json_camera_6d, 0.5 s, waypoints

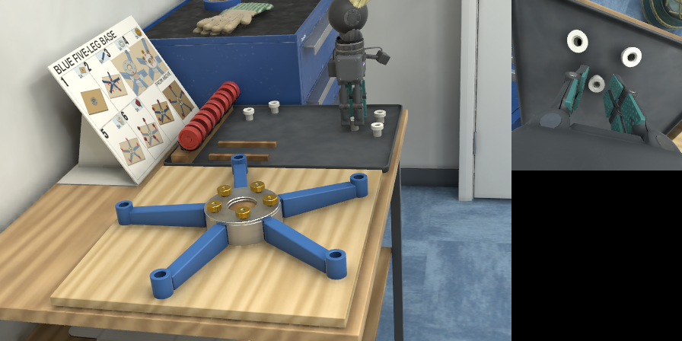R 224 -129 1692, 11 90 41, -26 43 -87, 38. Base. Camera 657, -10 -90 -42
{"arm": {"position": [0.224, -0.129, 1.692], "rotation": [0.960, 0.009, -0.278, -0.255, 0.427, -0.867], "gripper": 0.038}, "base": [0.000, 0.000, 0.000]}

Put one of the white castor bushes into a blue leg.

{"arm": {"position": [0.224, -0.128, 1.694], "rotation": [0.961, 0.015, -0.275, -0.255, 0.432, -0.865], "gripper": 0.000}, "base": [0.000, 0.000, 0.000]}
